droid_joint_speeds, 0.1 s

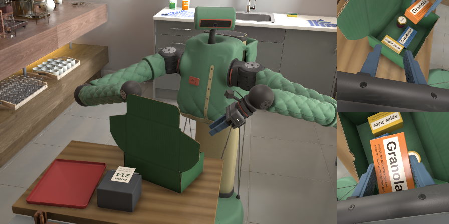R joints 77 26 -64 100 -93 79 -10, 787 94 135, 9 55 -83, 99 -16 0, 57. L joints 82 69 -63 106 -65 67 -30, 769 345 240, 31 -68 -66, -91 -41 -1, 40. Torso joints 586. Base. Camera 1974 844 884, -79 -45 -41, -51 86 3

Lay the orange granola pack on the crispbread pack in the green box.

[-0.02, -0.21, -0.04, -0.10, 0.06, -0.02, -0.30, 0.52, 0.00, 0.00, 0.00, 0.00, 0.00, 0.00, 0.01, 0.64, 0.000, 0.000, 0.000, 0.00]
